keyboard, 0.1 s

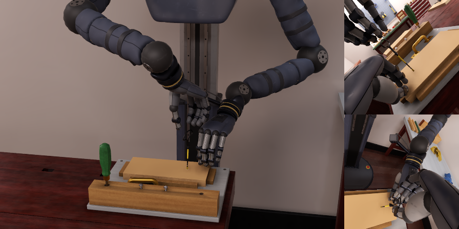R 29 496 1246, 0 100 1, 72 -1 69, 29, tips 15 25 125, 21 69 125, 4 69 125, -13 70 122, -28 71 109. L 81 615 1265, -20 92 -33, 48 38 79, 2, tips 15 -38 123, 21 -55 126, 4 -55 125, -12 -56 122, -28 -58 109. Base. Camera 652, 0 36 93, 100 1 0

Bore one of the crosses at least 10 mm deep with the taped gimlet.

R> a1 s2 q11 L> z17
